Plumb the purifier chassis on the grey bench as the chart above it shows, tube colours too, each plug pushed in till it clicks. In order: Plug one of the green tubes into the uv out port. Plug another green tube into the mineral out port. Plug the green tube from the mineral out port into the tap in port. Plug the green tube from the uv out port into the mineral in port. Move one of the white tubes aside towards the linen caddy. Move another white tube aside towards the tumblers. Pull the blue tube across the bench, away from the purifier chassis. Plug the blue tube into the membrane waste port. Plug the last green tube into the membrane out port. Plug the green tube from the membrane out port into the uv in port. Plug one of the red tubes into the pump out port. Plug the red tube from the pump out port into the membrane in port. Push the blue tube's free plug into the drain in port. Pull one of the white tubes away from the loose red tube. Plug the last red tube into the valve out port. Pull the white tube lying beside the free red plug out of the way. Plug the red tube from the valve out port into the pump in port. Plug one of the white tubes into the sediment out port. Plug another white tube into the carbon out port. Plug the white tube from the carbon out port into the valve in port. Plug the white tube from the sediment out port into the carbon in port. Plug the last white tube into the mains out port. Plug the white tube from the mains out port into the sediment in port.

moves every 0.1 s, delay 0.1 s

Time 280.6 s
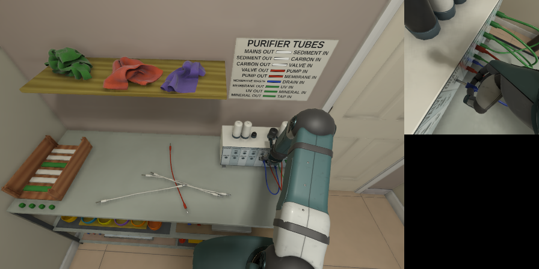C548 R584715399451578539584554498001t518535605i519556607m507545563e570582336 E502548

R500496510
R500498510t502515492i504483489
Rt501505498i501494497
R500499502500500500500t500499500i500501500
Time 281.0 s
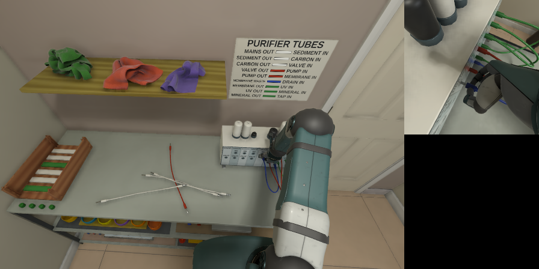C548 R584714402451577541583556495001t518535606i519556608m507545563e569582337 E502548

Rt500496501i500503500
Rt500495501i500504499
R502498500t499493500i499507499m500499505
R503497498t500496500m500499506
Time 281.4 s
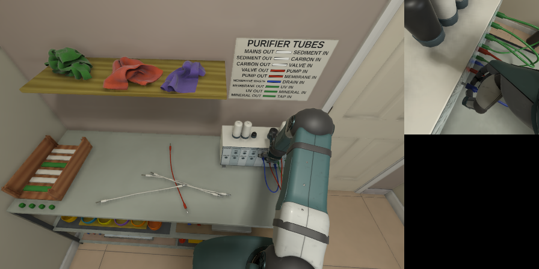C548 R584714402451577541583556495007t518530607i518560608m507545563e569582337 E502548

R502497490t500499500i499504500m500500507
R499499483t500501500i500500501m500500508
R497502486t500504499i501496499m500500505
R497504495t500503500i500498500m500500504
